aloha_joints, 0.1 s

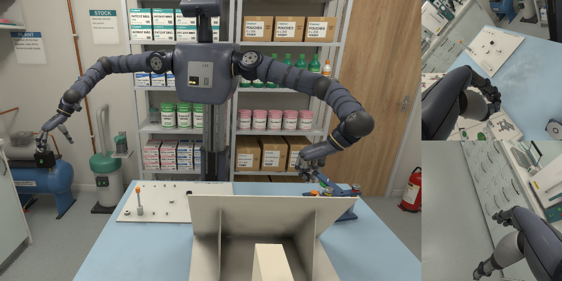R joints -4 86 -17 101 -131 43 -123, 475 -541 185, 0 0 -100, 91 -42 0, 96, tips 15 -12 123, 21 106 124, 4 106 125, -13 107 122, -28 104 102. L joints 40 74 -46 69 117 -91 -102, 426 503 211, -2 -1 -100, 1 100 -1, 4, tips 15 -35 124, 25 -53 126, 6 -56 125, -10 -43 56, -22 -42 51. Torso joints 920. Base. Camera 1217 436 615, -88 -30 -37, -33 94 1
[0.705, 1.299, -0.798, 1.207, 2.045, -1.581, -1.788, 0.04, 0.015, -0.035, 0.124, 0.025, -0.053, 0.126, 0.006, -0.056, 0.125, -0.010, -0.043, 0.056, -0.022, -0.042, 0.051, -0.076, 1.505, -0.305, 1.758, -2.282, 0.756, -2.155, 1.00, 0.015, -0.012, 0.123, 0.021, 0.106, 0.124, 0.004, 0.106, 0.125, -0.013, 0.107, 0.122, -0.028, 0.104, 0.102, 0.920, 0.000, 0.000, 0.000]

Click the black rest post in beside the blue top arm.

[0.668, 1.326, -0.795, 1.090, 2.041, -1.664, -1.981, 0.00, 0.017, -0.046, 0.121, 0.022, -0.046, 0.124, 0.006, -0.051, 0.123, -0.010, -0.043, 0.056, -0.022, -0.042, 0.051, -0.076, 1.506, -0.304, 1.758, -2.282, 0.756, -2.154, 1.00, 0.015, -0.012, 0.123, 0.021, 0.106, 0.124, 0.004, 0.106, 0.125, -0.013, 0.107, 0.122, -0.028, 0.104, 0.102, 0.920, 0.000, 0.000, 0.000]
